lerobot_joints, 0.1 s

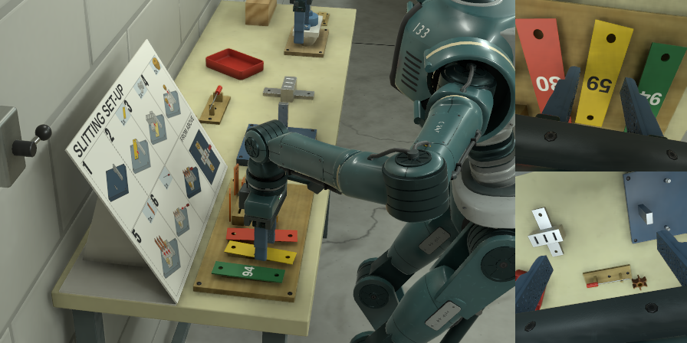R joints 119 53 -95 118 -66 98 -114, 364 -202 237, 0 0 -100, 0 100 0, 110. L joints 94 78 -105 120 -95 80 -144, 365 343 39, 0 0 -100, 13 99 0, 44. Torso joints 386. Base. Camera 216 1493 891, 12 -85 -52, -99 -15 1
{"right_j1.pos": 118.8, "right_j2.pos": 53.2, "right_j3.pos": -94.9, "right_j4.pos": 118.4, "right_j5.pos": -66.1, "right_j6.pos": 97.9, "right_j7.pos": -113.9, "right_grip.pos": 100, "left_j1.pos": 94.2, "left_j2.pos": 77.9, "left_j3.pos": -105.4, "left_j4.pos": 120.4, "left_j5.pos": -95.3, "left_j6.pos": 79.8, "left_j7.pos": -144.4, "left_grip.pos": 40, "t1.pos": 385.6, "forward.pos": 0.0, "left.pos": 0.0, "turn_left.pos": 0.0}

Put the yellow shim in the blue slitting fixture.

{"right_j1.pos": 118.6, "right_j2.pos": 53.3, "right_j3.pos": -95.0, "right_j4.pos": 118.6, "right_j5.pos": -66.3, "right_j6.pos": 97.6, "right_j7.pos": -113.9, "right_grip.pos": 100, "left_j1.pos": 93.7, "left_j2.pos": 77.4, "left_j3.pos": -107.0, "left_j4.pos": 120.0, "left_j5.pos": -96.5, "left_j6.pos": 77.8, "left_j7.pos": -144.1, "left_grip.pos": 40, "t1.pos": 387.6, "forward.pos": -0.2, "left.pos": 0.2, "turn_left.pos": 0.0}
